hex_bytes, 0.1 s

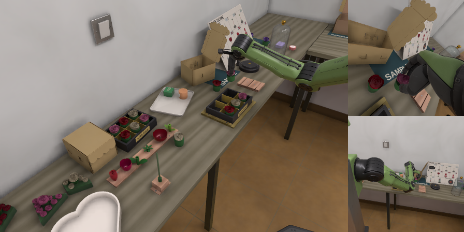R 251 623 1088, -3 100 8, 17 -7 98, 31, tips 15 26 123, 23 71 125, 6 72 125, -10 41 60. Base. Camera 723, -2 63 77, 100 4 0

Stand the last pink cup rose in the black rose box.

85F6F57AD816818767B627FF7EC807800800800800800800800800800800800800
